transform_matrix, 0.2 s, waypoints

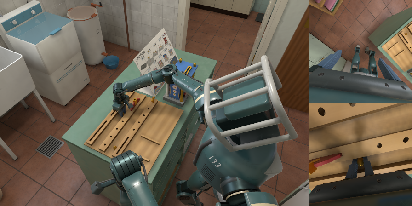R 489 -495 27, 0 0 -100, 51 86 0, 19. L 391 145 400, 0 0 -100, 0 -100 0, 110. Base. Camera 331 391 1108, -3 -66 -75, -100 5 -1
right matrix: -0.860 0.510 0.005 0.489 0.510 0.860 0.001 -0.495 -0.004 0.003 -1.000 0.027; gripper: 0.019
left matrix: 1.000 0.002 0.001 0.391 0.002 -1.000 -0.001 0.145 0.001 0.001 -1.000 0.400; gripper: 0.110
base: 0.000 0.000 0.000

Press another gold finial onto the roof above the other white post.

right matrix: -0.860 0.510 0.004 0.489 0.510 0.860 0.001 -0.495 -0.003 0.003 -1.000 0.028; gripper: 0.009
